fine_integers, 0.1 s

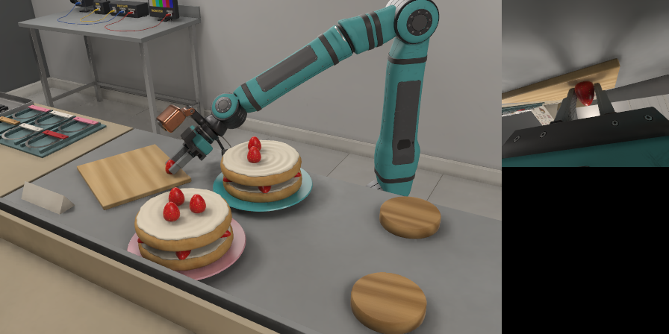R 382 -576 34, 51 -62 -59, 77 63 0, 33. Camera 1494 57 699, -83 -30 -48, -31 95 -5
38165,-57551,3382,9648,20307,-4850,3345

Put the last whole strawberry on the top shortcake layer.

38161,-57629,4231,9646,20310,-4850,3187
